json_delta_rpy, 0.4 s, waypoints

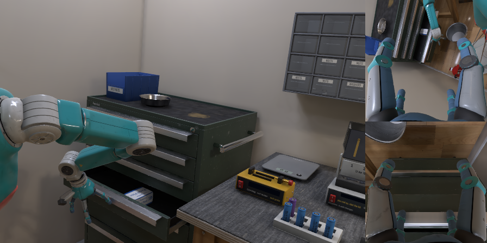R 409 -354 613, 29 -29 -91, 96 4 29, 126, tips 0 -73 123, 72 0 123, 0 71 124, -71 0 124. L 323 16 1213, 20 -65 -74, -98 -21 -8, 126, tips 0 73 123, 73 0 123, 0 -73 123, -73 0 123. Camera -705 -499 1227, 96 -15 -23, -14 -99 9

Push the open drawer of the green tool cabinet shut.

{"right": {"position": {"x": 62.4, "y": -63.1, "z": 1.7}, "rotation": {"roll": -0.1, "pitch": -0.1, "yaw": 0.0}, "thumb": {"thumb_x": 0.0, "thumb_y": 0.0, "thumb_z": -0.1}, "index": {"index_x": 0.7, "index_y": 0.0, "index_z": 0.2}, "middle": {"middle_x": 0.0, "middle_y": 3.6, "middle_z": -1.0}, "ring": {"ring_x": -3.0, "ring_y": 0.0, "ring_z": -1.0}}, "left": {"position": {"x": 0.4, "y": -0.4, "z": -0.1}}}
